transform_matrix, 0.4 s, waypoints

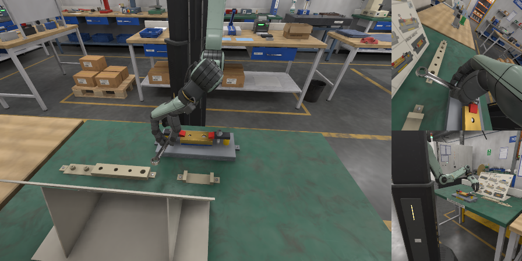R 326 -485 949, 6 -10 -99, -88 -47 -1, 12, tips 20 37 149, 32 67 150, 8 70 150, -13 51 67. Base. Camera 743 -728 1367, -58 53 -62, 67 74 0
matrix: 0.464 -0.883 0.064 0.326 -0.877 -0.469 -0.104 -0.485 0.122 -0.008 -0.993 0.949; gripper: 0.012; thumb: 0.020 0.037 0.149; index: 0.032 0.067 0.150; middle: 0.008 0.070 0.150; ring: -0.013 0.051 0.067
base: 0.000 0.000 0.000

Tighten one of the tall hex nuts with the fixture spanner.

matrix: 0.340 -0.939 0.044 0.313 -0.933 -0.343 -0.109 -0.491 0.117 -0.004 -0.993 0.949; gripper: 0.000; thumb: 0.027 0.072 0.136; index: 0.028 0.051 0.143; middle: 0.007 0.055 0.142; ring: -0.013 0.051 0.068
